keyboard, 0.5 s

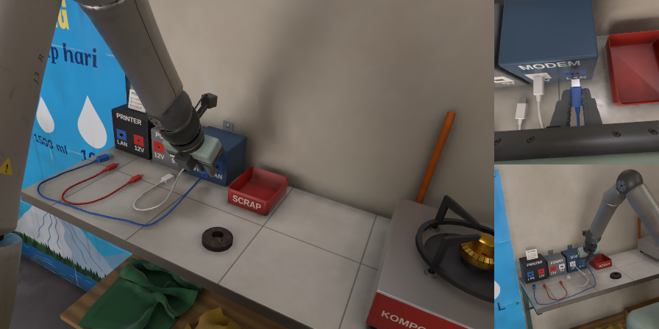R -57 404 701, 26 82 52, 89 0 -45, 15. Camera 464, 4 48 88, 100 -8 0

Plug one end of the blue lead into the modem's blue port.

> d4 w5 k1 x15
